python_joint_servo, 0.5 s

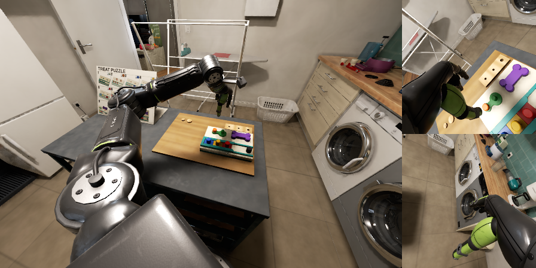R joints 9 129 19 115 -62 64 -145, 385 -305 345, 0 0 -100, 100 0 0, 96, tips 15 -12 123, 21 106 124, 4 106 125, -13 107 122, -28 104 102. L joints 84 66 -66 102 65 -81 44, 530 362 180, 0 0 -100, -98 -18 0, 48, tips 15 -4 124, 15 -90 126, 6 -44 74, -10 -40 66, -21 -39 60. Torso joints 352. Base. Head 45 42. Camera 80 60 507, 53 53 -67, 71 -71 0
right.servo_j([0.160, 2.259, 0.337, 2.009, -1.087, 1.124, -2.529])
right.gripper.move(0.096)
right.move_thumb(0.015, -0.012, 0.123)
right.move_index(0.021, 0.106, 0.124)
right.move_middle(0.004, 0.106, 0.125)
right.move_ring(-0.013, 0.107, 0.122)
right.move_little(-0.028, 0.104, 0.102)
left.servo_j([1.458, 1.154, -1.147, 1.776, 1.139, -1.420, 0.759])
left.gripper.move(0.048)
left.move_thumb(0.015, -0.004, 0.124)
left.move_index(0.015, -0.090, 0.126)
left.move_middle(0.006, -0.044, 0.074)
left.move_ring(-0.010, -0.040, 0.066)
left.move_little(-0.021, -0.039, 0.060)
torso.move(0.352)
base.move(0.000, 0.000, 0.000)
head.move(0.785, 0.733)

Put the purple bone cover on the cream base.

finish()
